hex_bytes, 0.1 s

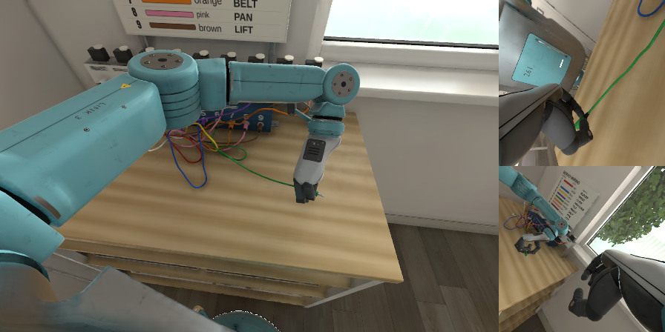R 401 191 104, -15 96 24, -26 -27 93, 10, tips 17 29 106, 18 65 107, 6 44 74. L 133 405 233, 24 96 -14, 48 0 87, 0, tips 18 -35 106, 18 -56 108, 6 -44 64. Base. Camera 446, 0 79 61, 100 0 0

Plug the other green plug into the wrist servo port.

800800800800800800E3180080080080080080080080080084F80D7B27D4814779FFF8008008008008008008007F37FB800800800
